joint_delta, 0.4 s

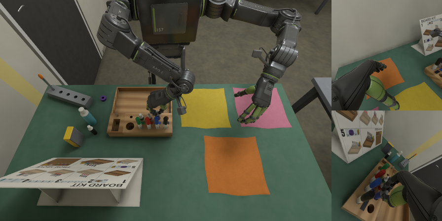R joints 106 -1 -123 77 103 -101 157, 480 -75 118, -5 -6 -100, 1 -100 6, 6, tips 15 34 125, 24 53 125, 6 57 126, -10 43 56, -22 42 51. L joints 76 69 -70 102 -88 54 -146, 522 258 203, -5 -46 -89, -99 11 0, 96, tips 15 12 123, 21 -106 124, 4 -106 125, -13 -107 122, -28 -104 102. Torso joints 396. Base. Camera 858 -33 760, -51 0 -86, 4 100 -2

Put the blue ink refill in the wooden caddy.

R477495493492487513507494t498509497i500498499m500493497r500500500l501499501 B500500500
